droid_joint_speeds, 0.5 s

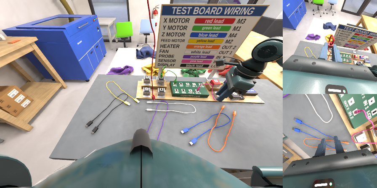R joints 98 77 -93 112 97 -90 -31, 401 -354 142, 3 9 -100, 91 -41 -1, 28. L joints 146 15 -90 94 88 -86 76, 442 -15 521, 85 -6 -52, -7 -100 -1, 15. Torso joints 420. Base. Head 0 47. Camera 109 0 468, 68 0 -73, 0 -100 0

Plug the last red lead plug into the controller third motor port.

[0.00, -0.01, 0.00, 0.01, -0.01, -0.01, 0.01, 0.75, -0.13, -0.47, 0.29, -0.27, 0.23, 0.28, -0.32, 1.00, 0.000, 0.000, 0.000, 0.000, 0.00, 0.00]
